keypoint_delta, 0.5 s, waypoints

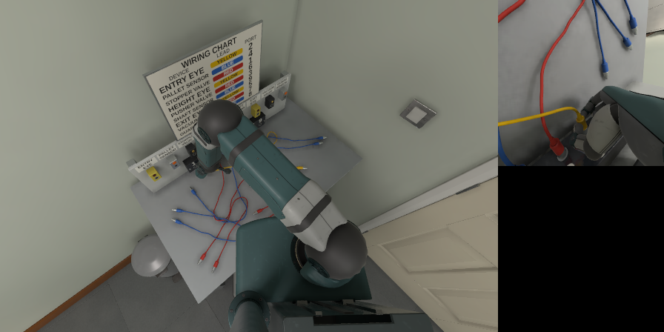R -197 897 488, 6 63 78, -66 61 -44, 1, tips 18 33 106, 19 55 109, 6 44 64. Camera 941, 0 88 47, 100 0 0

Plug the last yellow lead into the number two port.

R495495506497502497502496501t502517490i505479484m500501499
